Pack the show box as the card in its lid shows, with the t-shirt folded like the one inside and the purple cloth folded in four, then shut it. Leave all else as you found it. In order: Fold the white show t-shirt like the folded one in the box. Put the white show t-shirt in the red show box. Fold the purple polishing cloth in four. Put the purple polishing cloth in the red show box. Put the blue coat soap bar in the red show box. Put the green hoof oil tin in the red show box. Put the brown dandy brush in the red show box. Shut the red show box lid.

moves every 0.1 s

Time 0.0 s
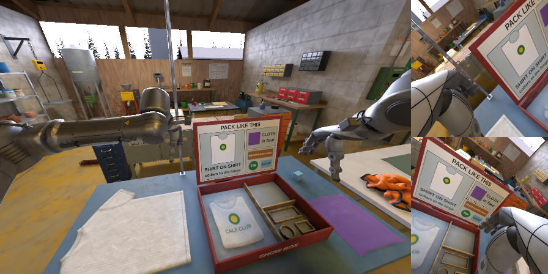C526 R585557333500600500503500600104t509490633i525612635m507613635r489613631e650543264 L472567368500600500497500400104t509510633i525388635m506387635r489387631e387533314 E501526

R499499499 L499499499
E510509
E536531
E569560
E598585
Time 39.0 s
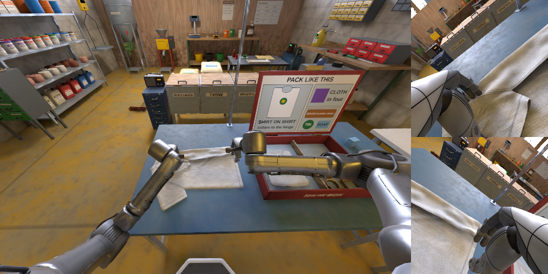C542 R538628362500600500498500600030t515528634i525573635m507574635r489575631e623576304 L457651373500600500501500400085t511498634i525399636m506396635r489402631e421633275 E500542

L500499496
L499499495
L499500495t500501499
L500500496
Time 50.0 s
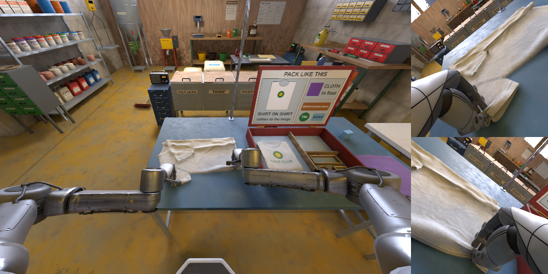C542 R542652366500600502500498600002t517540635i525559635m507557636r489555632e621588299 L459652343500600501500501400004t517461634i525441635m506440635r489448632e374593289 E500542

Rt501505500i500495500m500494500 Lt501496500i500505500m500504500
Rt501506500i500495500m500495499 Lt501496500i500505500m500504500
R500501499t501505500i500494500m500498499 Lt501496500i500505499m500505500
Rt501504499m500497499 Lt501495500i500505499m500505500
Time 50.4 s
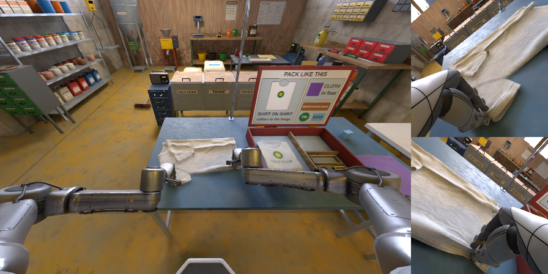C542 R542652367500600502500498600000t517540636i525556636m507555636r489552632e621588299 L459652343500600501500501400000t517459635i526445636m506445636r489449632e374593289 E500542

Rt502520493i498490496m499492497 Lt501494500m500505500
Rt504534485i496483492m499488494 Lt501490497i498506498m500503499
Rt506544477i494478489m498485492 Lt503473489i495515493m499508495
Rt506544477 Lt505460480i493523489m499513493
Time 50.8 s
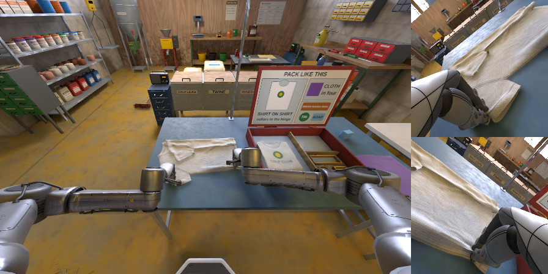C542 R542652367500600502500498600000t517541636i523553635m508553636r489551632e621588299 L459652343500600501500501400000t517458635i524445636m506446636r489449632e374593289 E500542

Rt506544477i498479489 Lt506457477i494525487
Rt506543477 Lt506458478i494526487m499513493
Rt506542477 Lt506458478
Rt506541478 Lt506459478
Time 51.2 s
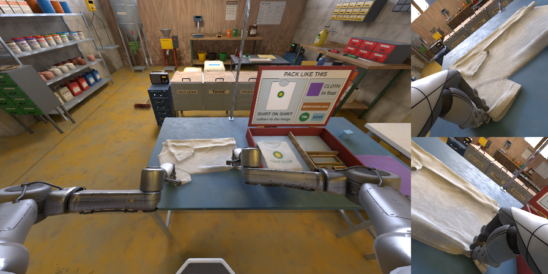C542 R542652367500600502500498600000t517543635i525552635m507553636r489551632e621588299 L459652343500600501500501400000t517456635i526445636m503450634r489450631e374593289 E500542

Rt506541478i494480490 Lt505460478
R500499499499500500500t506541478 L500497500t505460478
R501495500496500500500t506541478 L500487502497500500500t505460478i492525488
R501490502494500500500t505540478i494479489 L500478504494500500500t505460478
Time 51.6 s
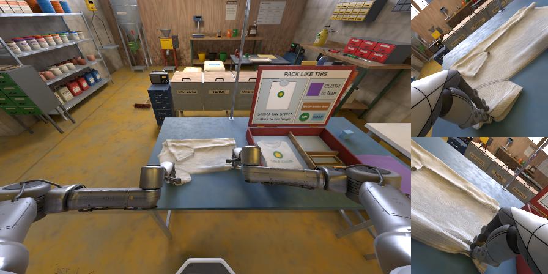C542 R542651367500600498500502600000t517544635i526554636m507553636r489551632e621587300 L459649344500600499500499400000t517456635i526445636m503450634r489451631e374592290 E500542

R500488503494500500500t505540478 L501474507493500500500t505460478e500477517
R500488503494500500500t505539479 L501474509493500500500t505460478e501476518
R500488505494500500500t505539479 L500475512494500500500t505460478e502477517
R500489506493500500500t505539479 L500478514494500500500t505460478
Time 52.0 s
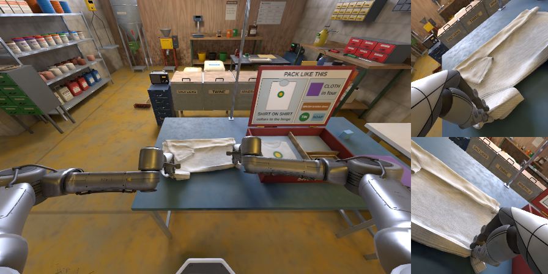C542 R542646368500599489500511599000t518545634i526555636m507554637r489551632e620582303 L459639348500599489500489401000t517456635i526445636m503450634r489451631e374582296 E500542

R500489507493500500500t505539479 L500479518493500500500t505460478
R500490508493500500500t505538479 L500481520493500500500t505460478
R500491509494500500500t505538479e492486513 L500482522493500500500t505460478
R500492509494500500500t505538479 L500484524494500500500t505460478
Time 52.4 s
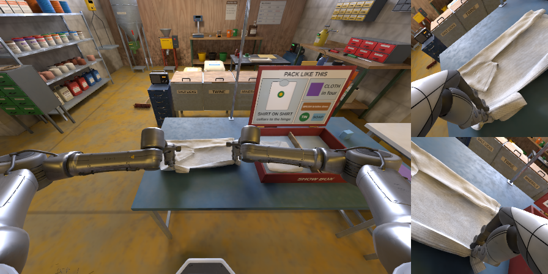C542 R542643371500598479500521598000t518546634i526555636m507554637r489551632e618577307 L459632356500598479500479402000t517456635i526445636m503450634r489451631e377575303 E500542

R500493510493500500500t505538479 L500486525494500500500t505460478
R500494510493500500500t505538479 L500489527494500500500t505460478
R500495511494500499500t505538479 L500491528494500500500t505460478
R500497511494500499500t505538479 L500494528494500500500t505460478
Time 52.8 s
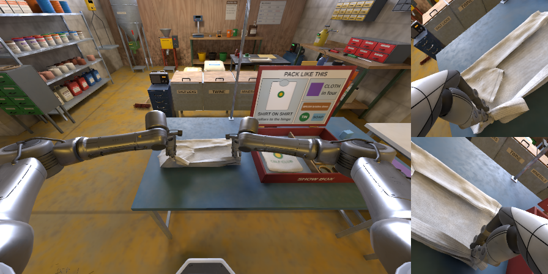C542 R542641375500596471500529596000t518546634i526555636m507554637r489551632e614573312 L459628366500596471500471404000t517456635i526445636m503450634r489451631e382570309 E500542

R500497512494500500500t505538479 L499496529494500500500t505460478
R500498512494500500500t505538479 L500499529494500500500t505460478
R500499512494500500500t505538479 L500502529494500500500t505460478e523494518
R500501511493500500500t505538479 L500504528494500500500t505460478
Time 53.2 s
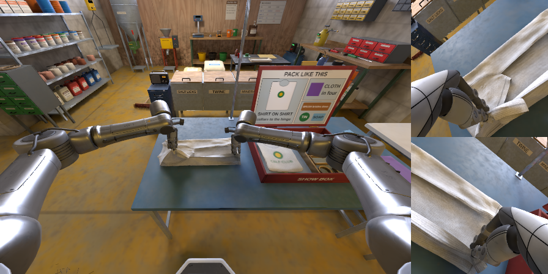C542 R542641380500592461500539592000t518546634i526555636m507554637r489551632e609571316 L459628379500592460500460408000t517455635i526445636m503450634r489451631e389567316 E500542

R500502511493500500500t505538479 L500506528494500500500t505460478
R500503511494500500500t505538479 L500509527494500501500t505460478
R500504510494500500500t505538479 L500512525495500501500t505460478
R500505510494500500500t505538479 L500514523495499500500t505460478
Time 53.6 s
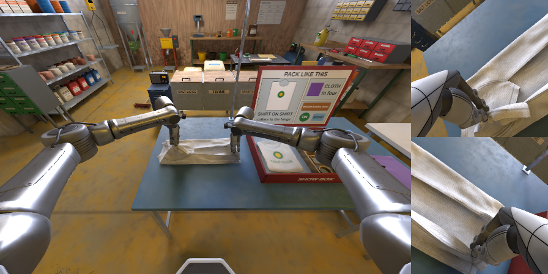C542 R542643385500588452500548588000t518546634i526555636m508554637r489551632e603571319 L459633390500587451500451413000t517455635i526445636m503450634r489451631e401567322 E500542

R500505510494500500500t505538479 L500516522494500500500t505460478
R500506509494500499500t505538479 L499517520494500500500t505460478
R500507508494500499500t505538479 L500519517495500501500t505460478
R500508506494500500500t505538479 L500521514495500501500t505460478
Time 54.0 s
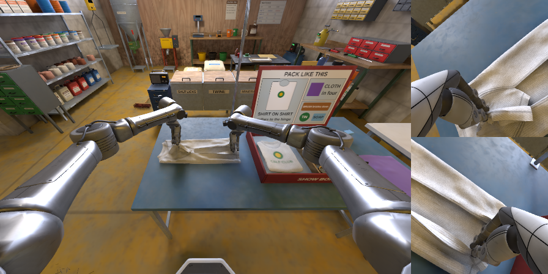C542 R542646389500582443500557582000t518546634i526556636m508554637r489551632e595571323 L459640398500582443500443418000t518455635i526445636m503450634r489451631e415569327 E500542

R500509505494500500500t505538479 L500522511494500500500t505460478
R500508504495500500500t505538479 L500519507495500500500t505460478
Rt505538479 L500510502t505460478
Rt505537479 Lt505460478
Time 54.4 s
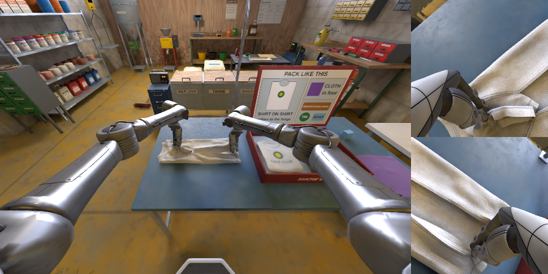C542 R542649390499579439500561579000t518546634i526556636m508554637r489551632e587573325 L459647401500578438500438422000t518455635i526445636m503450634r489451631e431571329 E500542

Rt505537479 L499498497t505460478
Rt505537479 Lt505460478
Rt505537479 Lt505460478
Rt505537479 Lt505460478
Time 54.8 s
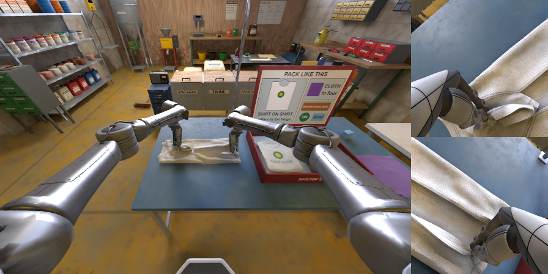C542 R542648390500579439500561579000t518546634i526556636m508554637r489551632e588573325 L459647402500579438500438421000t518455635i526445636m503450634r489451631e430572330 E500542

Rt505537479 L500499497t505460478
Rt505537479 L500499496t505460478
Rt505537479 Lt505460478
Rt505537479 Lt505460478
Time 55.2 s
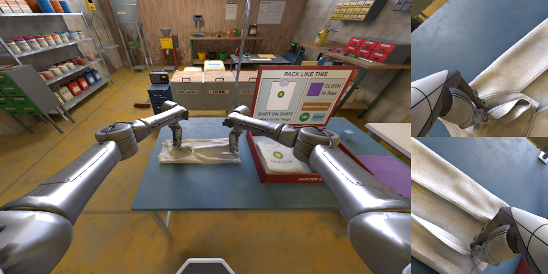C542 R542648390500579439500561579000t518546634i526556636m508554637r489551632e588573325 L459647401500579438500438421000t518455635i526445636m503450634r489451631e430572329 E500542

Rt505537479 Lt505460478
Rt505537479 Lt505460478
Rt505537479 Lt505460478
Rt505537479 L500498497t505460478
Rt505537479 Lt505460478
R500499501499500500500t505537479 L500499499t505460478
R500500504t505537479 L500500500499500500500t505460478
R500500508498500500500t505537479 L501503500497500500500t505460478e544494506
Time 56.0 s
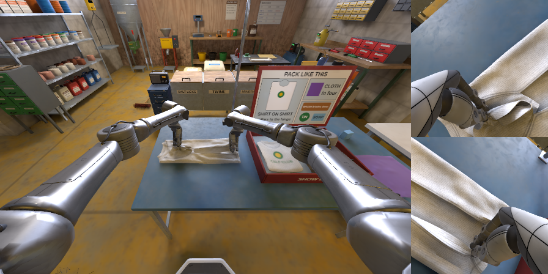C542 R542649391500578438500562578000t518547634i526556636m508554637r489551632e586573326 L459647402500578438500438422000t518455635i526445636m503450634r489451631e433572330 E500542

R500500511498500500500t505537479 L500501501t505460478e563491505
R500500512498500500500t505537479 L500495502t505460478e554491501
R500500510t505537479 Lt505460478e526496499
R499499506499500499500t505537479 Lt505460478
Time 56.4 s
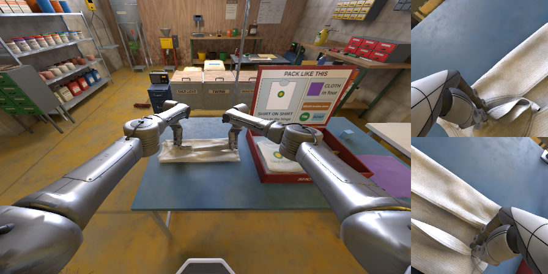C542 R542649395499576435500565576000t518547634i526556636m508554637r489551632e576572328 L459648404500577436500436423000t518455635i526445636m503450634r489451631e451568331 E500542

Rt505537479 L498497494t505460478
Rt505537479 Lt505461478
Rt505537479 Lt505461478
Rt505537479 Lt505461478
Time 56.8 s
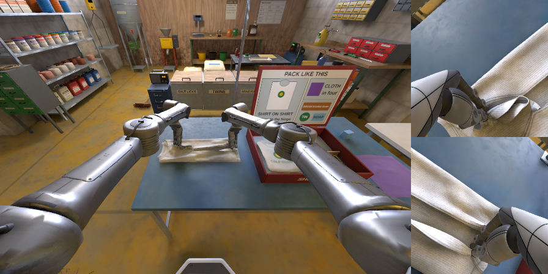C542 R542649397500576435500565576000t518547634i526556636m508554637r489551632e573572329 L459647404500577436500436423000t518455635i526445636m503450634r489451631e450568331 E500542

Rt505537479 Lt505461478
Rt505537479 Lt505461478
R500498496t505537479 Lt505461478
R500498496t505537479 Lt505461478
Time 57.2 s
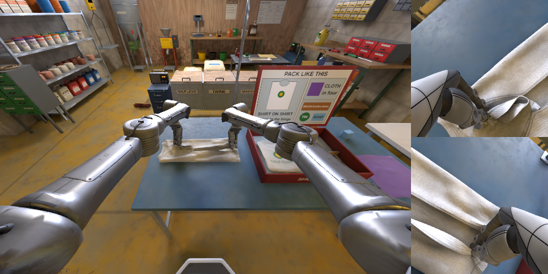C542 R542649397500576435500565576000t518547634i526556636m508554637r489551632e574572329 L459647404500577436500436423000t518455635i526445636m503450634r489451631e450568331 E500542

Rt505537479 Lt505461478
Rt505537479 Lt505461478
Rt505537479 Lt505461478
Rt505537479 Lt505461478
Rt505537479 L500497496501500500500t505461478e492501499
R500498500501500500500t505537479 L499497497503500500500t505461478e466500502
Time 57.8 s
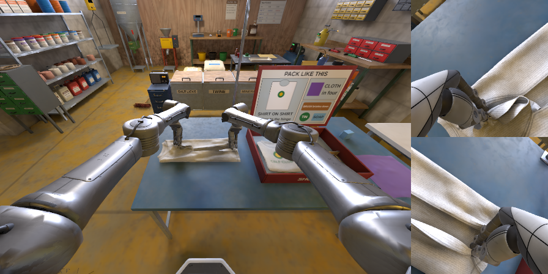C542 R542649397500576435500565576000t518547634i526556636m508554637r489551632e574572329 L459647404500577436500436423000t518455635i526445636m503450634r489451631e449568331 E500542

R500498502t505537479 L498498495505500500500t505461478
R499498504502499500500t505537479 L496498493507500500500t505461478
R498498504t505537479 L498498495508500500500t505461478
R501497505502500500500t505537479 L500497497509500500500t505461478
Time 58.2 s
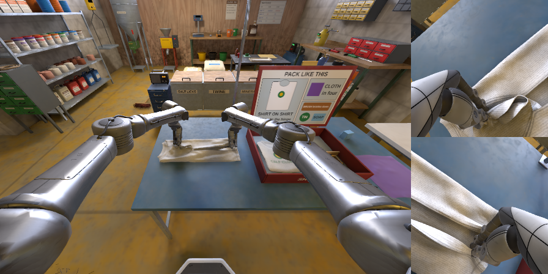C542 R542649399500577436500564577000t518547634i526556636m508554637r489551632e571572329 L459647404499583444500444417000t518455635i526445636m503450634r489451631e427566330 E500542

R501498505502500500500t505537479 L501498498509500499500t505461478e478506495
R500498504502500500500t505537479 L500498499507500499500t505461478
R500498501502500500500t505537479 L499499499504500499500t505461478
R500498499t505537479 L500499499502500500500t505461478
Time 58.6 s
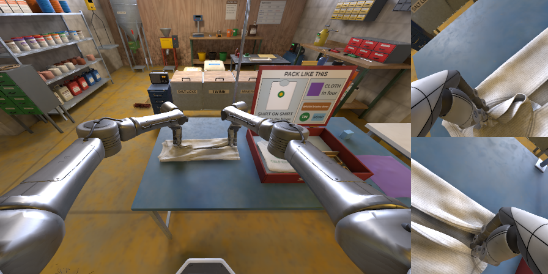C542 R542648402500579438500562579000t518547634i526556636m508554637r489551632e568571330 L459647404500588453500453412000t518455635i526445636m503450634r489451631e419567328 E500542

Rt505537479 Lt505461478
Rt505537479 Lt505461478
Rt505537479 Lt505461478
Rt505537479 Lt505461478
Rt505537479 Lt505461478
R501498496t505537479 Lt505461478
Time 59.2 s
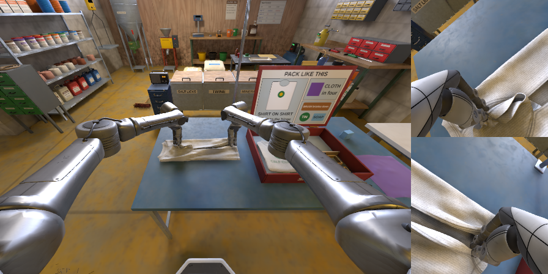C542 R542649402500579439500561579000t518546634i526556636m508554637r489551632e568571330 L459647404499588453500453412000t518455635i526445636m503450634r489451631e418567328 E500542

Rt505537479 Lt505461478
Rt505537479 Lt505461478
Rt505537479 Lt505461478
Rt505537479 Lt505461478
Rt505537479 Lt505461478
Rt504531484i495481491m498489493r500503500 Lt504467483i494520490m503506496r500495501
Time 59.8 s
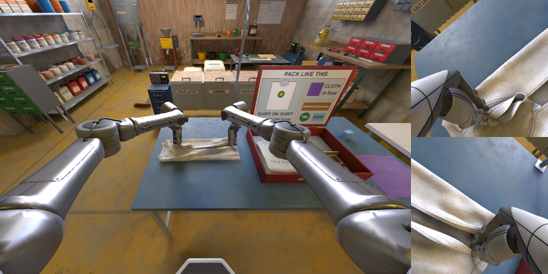C542 R542648402500579439500561579000t518546634i526556636m508554637r489551632e568571330 L459647404499588453500453412000t518455635i526445636m503450634r489451631e418567328 E500542

Rt500511494i498499498m499502497r500508500 Lt501488493i498503498m503494500r500485503
Rt498490499i499510499m500512498r500512500 Lt498508499i499490499m502485501r500485501
Rt497484501i500514500m500512500r500516501 Lt498514500i500486500m500483501r500483501
Rt497482502i500511499m500514500r500511500 Lt497517501i499487499m500486501r500492499
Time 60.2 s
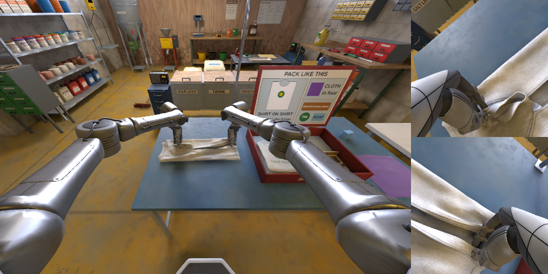C542 R542648402500579439500561579002t518544633i525562635m507561635r489561632e568571330 L459647404499588453500453412001t517457633i525439636m506439635r489437633e418567328 E500542

Rt498491501i500505500m500507500 Lt498509501i499493500m500494501r500496499
Rt500498500m500502500 Li499499499m500499500
Lt500499500i500502500
Rt500501500i500499500
hold
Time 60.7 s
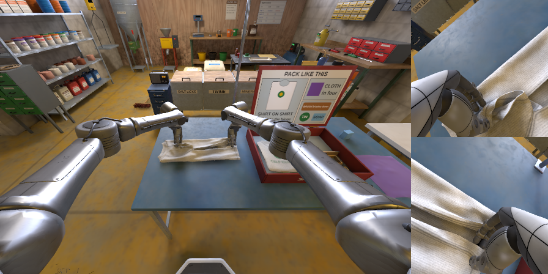C542 R542648402500579439500561579022t515531634i525570636m507569635r489570632e568571330 L459647404499588453500453412022t515469634i525431635m506430635r489430632e418567328 E500542

R500497497502500500500 L500498499503500500500
R500495497505500500500 L500497500506500500500
R501493497508500500500 L499496500509500500500
R501492498509500501500e526497496 L500496500512500500500
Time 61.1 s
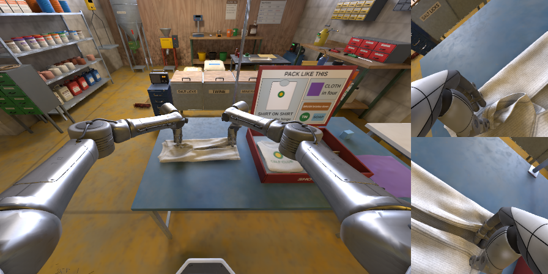C542 R542647402501583444500556583022t515532634i525570636m507569636r489570632e577571328 L459647405499592460500460408022t515468634i525431635m506431635r489430632e414567327 E500542

R501493499510500501500 L500497501514500500500
R500493500511500500500 L500498502514500500500
R500495500511501500500 L500499503514500499500e487505494
R500496500511500501500 L500499503514500499500
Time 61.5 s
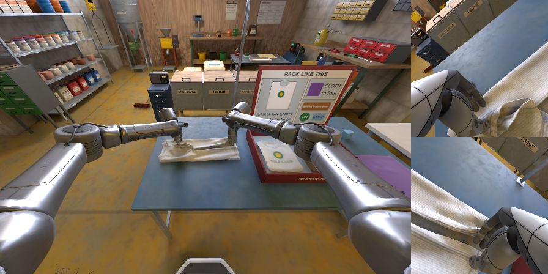C542 R542645404500591459500541591022t515532634i525570636m507569636r489570632e588570326 L459646408500598481500481402022t515468634i525431635m506431635r489430632e405568324 E500542

R500497500511500501500 L500500503514500500500
R500496501511500500500 L500500504514500500500
R500495502511500500500 L500501505514500500500
R500495502511500501500 L500501507514500499500
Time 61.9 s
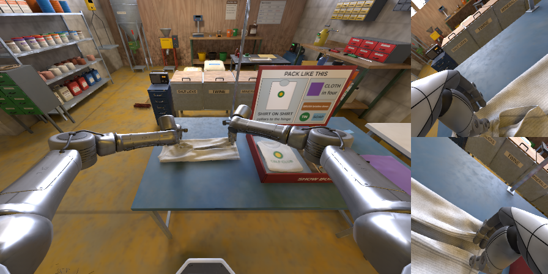C542 R542644405500597474500526597022t515532634i525570636m507569636r489570632e595571323 L459646411499600501500501400022t515468634i525431635m506431635r489430632e401572321 E500542

R500494504511500501500 L500501511513500499500
R501494506511500500500 L500500518511500500500
R501495505510500500500 L500500521508500500500
R500496504508500500500 L500500520506500500500
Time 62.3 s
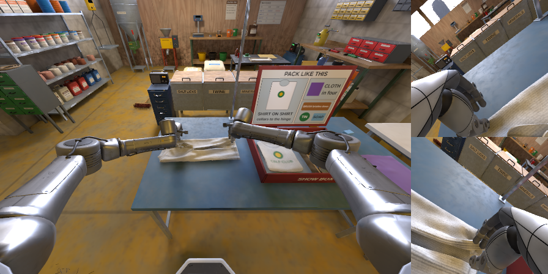C542 R542642408500599489499511599022t515532634i525570636m507569636r489570632e599573320 L459647419500599515500515401022t515468634i525431635m506431635r489430632e402578319 E500542

R500497502 L500499513504500500500
L500499505
R500499499
hold
hold
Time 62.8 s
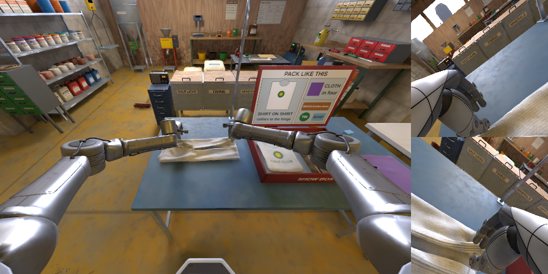C542 R542641409500600491499509600022t515532634i525570636m507569636r489570632e600574320 L459647422500598517500517402022t515468634i525431635m506431635r489430632e405579320 E500542

hold
hold
R500500501
hold
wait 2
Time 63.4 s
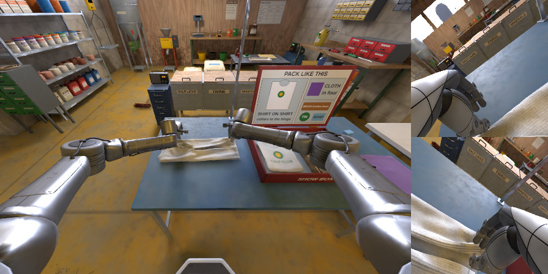C542 R542642410500600491499509600022t515532634i525570636m507569636r489570632e599574320 L459647422500598517500517402022t515468634i525431635m506431635r489430632e405579320 E500542

R500497501502500500500t501503500i500497500m500496500r500496500 L501491498499500500500t500498500i500503500m500503500r500504500e503491505
R500496503t501505500i500495500m500495500r500494500 L503483496497500500500t501496500i500505500m500505500r500506500
R500496505503500500500t501505500i500494500m500494500 L505479493495500500500i500505500r500506500
R501496506503501500500t501504500i500494500m500494500r500494500 L506481489494500500500t501496500i500505500m500505500r500505500
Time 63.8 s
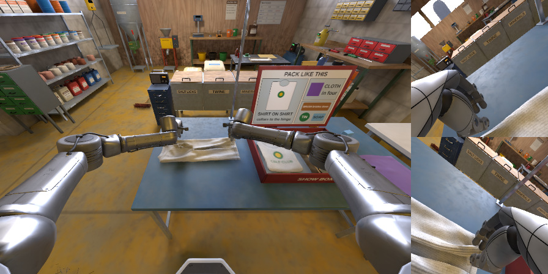C542 R542641411500600493499507600013t516536634i525565636m507564636r489565632e599574320 L460642421500599514500514401014t516465634i525435635m506435635r489436632e404574321 E500542

R501496506504501500500t501504500i500495500r500496500 L506485484495500500500i500505500m500505500
R501497506504500500500t500503499i500498499m500498499 L507490480496500500500t500497500i500503500
R500498506504500500500t501513496i499493497m500496498 L508495475497500500500t500497501
R500498506503500500500t500501500i500499500m499500500e495499502 L507496472497500500500t499500500i500501500
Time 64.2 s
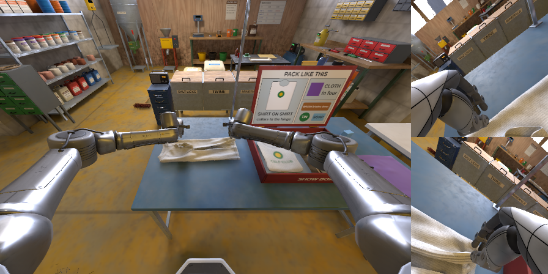C542 R543640414500600498500502600004t517540634i525560635m507560635r489561632e598575320 L462638414500600508500508400007t516462634i525439636m506439635r489439632e400571321 E500542

R501499506502500500500t500503499i500498500m500499500 L507497470497500500500t500494498i499504498m500502499
R501499507502500500500t500509497i499494498m500497499 L507497470497500500500t500498500i500500499m501500500e492496497
R500500507t499497501i500502500m500501500 L506499471497500500500i500499500
R501501507t499495502m500502501 L505502473497500500500
